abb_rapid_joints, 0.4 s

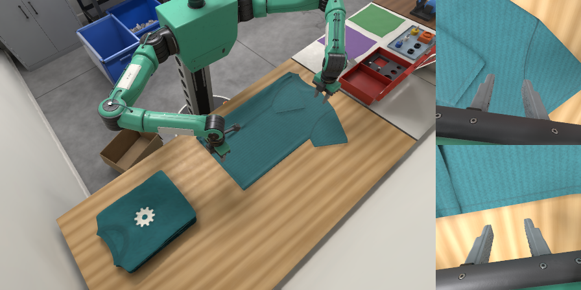R joints 96 49 -99 101 -88 85 -43, 598 -265 928, 1 0 -100, 100 8 1, 46. L joints 104 48 -108 95 98 -81 -42, 626 293 938, 1 0 -100, 100 7 1, 40. Torso joints 582. Base. Camera 1074 -506 1900, -46 23 -86, 55 83 -7
T_ROB_R: MoveAbsJ [95.9,49.3,-98.6,101.0,-87.8,84.7,-43.4], vmax, fine, tool0;
T_ROB_R: g_MoveTo 45.8;
T_ROB_L: MoveAbsJ [103.6,48.2,-108.3,94.8,97.9,-80.7,-41.5], vmax, fine, tool0;
T_ROB_L: g_MoveTo 40.1;
Set_torso [582.5];
Set_base [0.0,0.0,0.0];

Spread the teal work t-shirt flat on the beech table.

T_ROB_R: MoveAbsJ [94.2,42.3,-98.1,88.7,-87.3,84.3,-50.1], vmax, fine, tool0;
T_ROB_L: MoveAbsJ [100.6,39.1,-107.4,77.7,100.3,-81.1,-48.2], vmax, fine, tool0;
Set_base [0.0,-0.1,0.0];
